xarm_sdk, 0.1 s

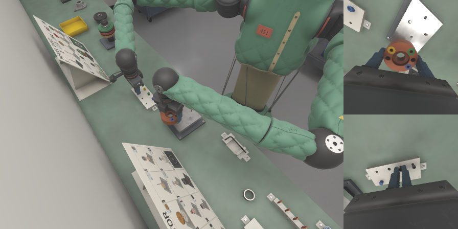R 586 -486 43, 0 0 -100, -40 -92 0, 8. L 659 -245 110, 1 0 -100, 7 100 0, 80. Base. Camera 1000 23 809, -42 -32 -85, -51 86 -7
right.set_servo_cartesian([585.8, -486.2, 42.6, -179.8, 0.1, -23.6])
right.set_gripper_position(64)
left.set_servo_cartesian([658.7, -245.2, 109.7, -179.9, 0.4, 176.3])
left.set_gripper_position(619)
base.move(0.0, 0.0, 0.0)

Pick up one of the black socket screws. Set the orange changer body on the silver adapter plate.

right.set_servo_cartesian([585.7, -486.2, 42.6, -179.9, 0.0, -23.6])
right.set_gripper_position(3)
left.set_servo_cartesian([639.6, -233.2, 110.6, -180.1, -0.1, 194.9])
left.set_gripper_position(542)
